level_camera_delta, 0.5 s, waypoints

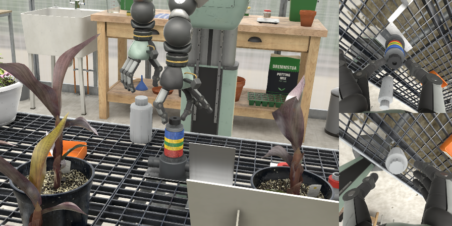R -74 388 1323, 1 100 1, -85 1 -53, 78, tips 0 -48 145, 23 47 146, 0 47 147, -23 46 147. L 29 410 1090, 0 100 0, -86 0 -52, 41, tips 0 31 144, 23 -102 129, 0 -28 146, -23 -101 131. Base. Camera 1337, 1 34 94, 100 -4 0

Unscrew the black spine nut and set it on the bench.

R500500500500500500501t500499500i500500500m500500500r500501500 L501501500500628500501t500500500i500500500m500501500r500497497 B500500500
